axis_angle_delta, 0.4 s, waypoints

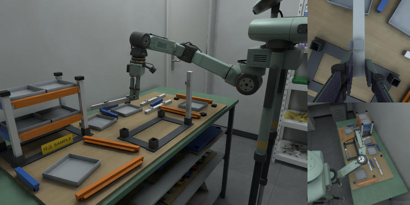R 625 412 175, 11 5 -99, 42 -91 0, 19. Base. Camera -46 1160 461, 57 -76 -31, -80 -60 -1

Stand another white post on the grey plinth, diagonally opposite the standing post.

position: -0.1 -0.4 1.1; rotation: -0.09 0.12 0.99 18.1; gripper: 1.0
base: 0.0 0.0 0.0
